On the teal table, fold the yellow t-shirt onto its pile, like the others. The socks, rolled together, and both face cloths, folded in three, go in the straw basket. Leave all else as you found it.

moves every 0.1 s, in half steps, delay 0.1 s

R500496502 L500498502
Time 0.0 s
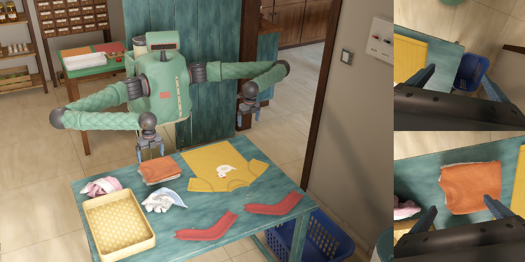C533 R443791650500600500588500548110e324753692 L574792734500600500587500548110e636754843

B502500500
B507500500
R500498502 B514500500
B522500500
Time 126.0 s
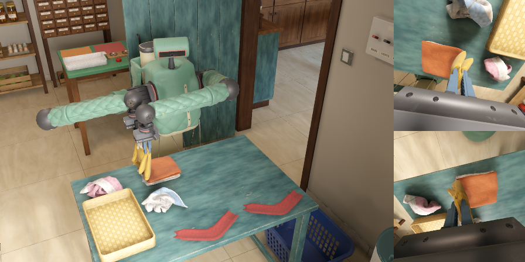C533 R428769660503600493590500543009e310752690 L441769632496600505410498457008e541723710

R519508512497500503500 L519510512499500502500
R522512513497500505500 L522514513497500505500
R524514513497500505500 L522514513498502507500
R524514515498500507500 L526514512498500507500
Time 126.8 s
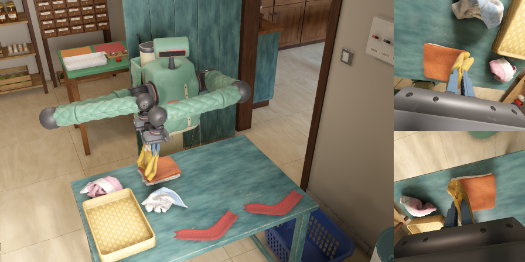C533 R437776664495599489590510542009e317747683 L450776636488599501410489457008e557727712

R522516513496500507500 L522516513496500507500
R522516513496502507500 L522516513496500507500
R522518513496500507500 L521518511496500507500
R519518512498500507500 L519520512498500507500
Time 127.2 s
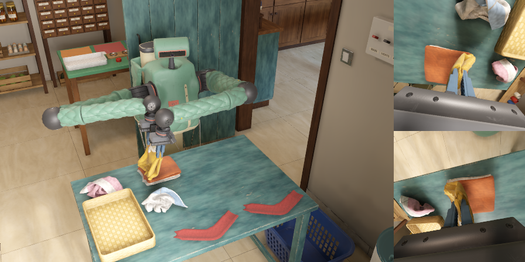C533 R441780666489598486590516541009e323744678 L455780639483598498411484458008e566730714

R519520512498500507500e524490480 L519520512498500507500
R519520512495502505500e524488482 L519520512496500507500
R519520512495500505500 L519520512496500507500
R519522512498500507500 L519522512498498507500
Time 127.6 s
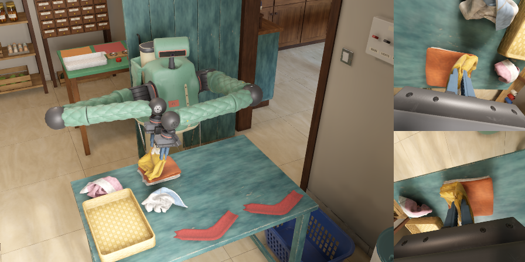C533 R446786668484597483589521541009e330741673 L459786641477597495412477458008e575736717

R519522510498500507500 L517520510497500505500e522524505
R517522510495500505500 L518522508495500505500e522524505
R515522511495500505500 L517522510496500507500e524528504
R517522510498500507500 L515524511498500507500
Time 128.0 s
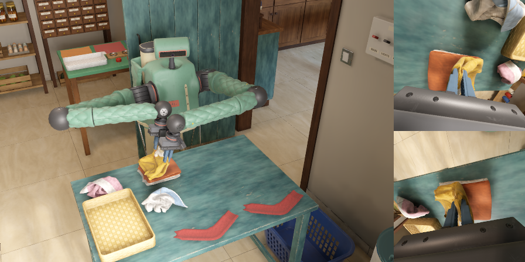C533 R449791670480596481588526540008e335740669 L463791642473596493413473458008e581739719

R519522510498500507500 L517524510498500507500
R517524510497500505500 L516524508497500505500
R515522511495500505500 L516522508497500505500
R515522509495500505500 L515522511497500505500
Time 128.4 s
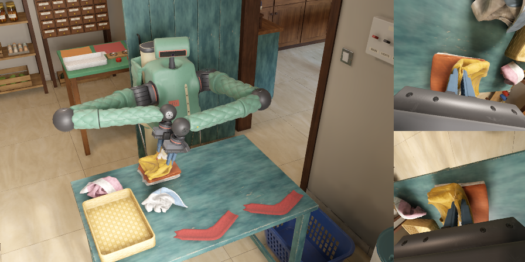C533 R452796671477595480587530540008e340739666 L466796643470595492414469459008e585743720

R515522509497500505500 L515522509497500505500
R515522509499502504500 L515522509497500505500
R513520509497502505500 L512520507497500505500e516522506
R510518508497500505500 L510518506497500505500
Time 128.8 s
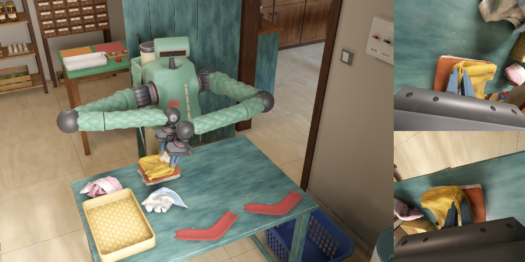C533 R455801672474594478586533539008e346740662 L469801645467594490415466459008e590748722

R508514506e520500491 L510514506497500505500
R507512504499500502500 L508510506
R507510504 L507508504
R505508505499500502500 L505508503
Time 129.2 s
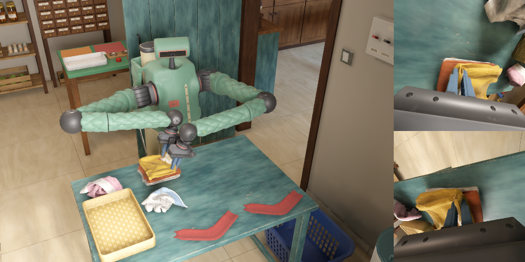C533 R457805673471593476585536538008e350739660 L470805646465593488416463460008e593750724

R503504503 L503506503499500502500
R503502503
hold
hold
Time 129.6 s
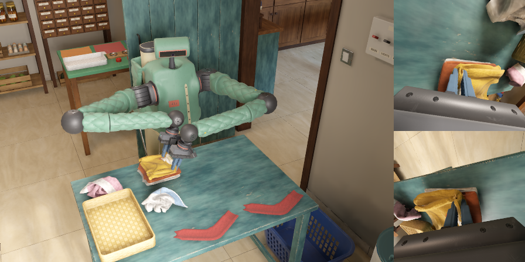C533 R457805674470592476585537538009e352739659 L471805646463592488417462460009e595752724

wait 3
R503498503503500495510 L505498503503500495510
R505496505504500493519 L507496504504500491520
R510494508507500488500 L510494508507500486500
R515492509508500484513 L513492509508500484516
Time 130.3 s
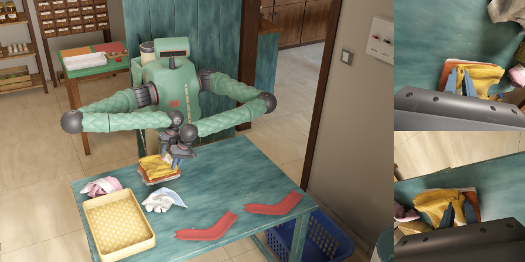C533 R458805674473594478586534539027e351739660 L471805646466593489416465460024e594750724

R515492511508500482500 L515492511508500484500
R515494511508498484512 L517492510508500484512
R517494510509498485500 L517494510508500484500
R517494510507500486504 L517492510507502486504
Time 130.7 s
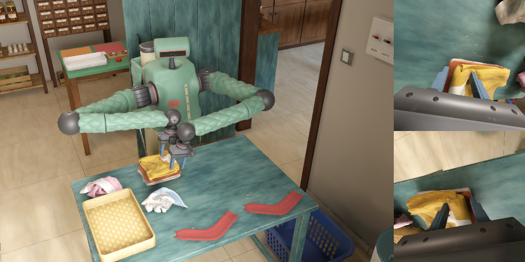C533 R461805675484597483589522541052e347742661 L474805648477597495412477458052e590745723

R519492512504500491500 L517492510504502491500e489484497
R522490513503500495500 L521490511503500495500e500492502
R528488514501500498500 L528488514e510500506
R530488515 L530488515
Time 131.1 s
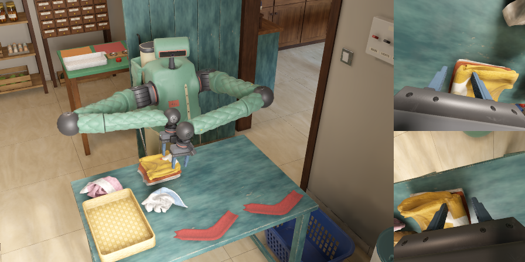C533 R465803677491599487590514542056e348742661 L479803650484599499411485457056e591741724

R531482517 L531482517500500498500
R529476516e534482488 L530476515
R524474513501502498500e523484492 L525472510
R520474507501502496497 L524472504501500498497
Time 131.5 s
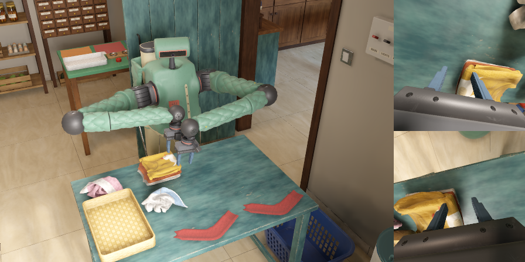C533 R470801680491599487590514542056e354739659 L484801652485599499411486457056e594739727

R522470505503504495500 L529464499502500493500
R526464504505506495496 L538458497502500491496
R530460503505508495500 L547456497502498493500e507478513
R529462499503508495500 L551462498502498493500
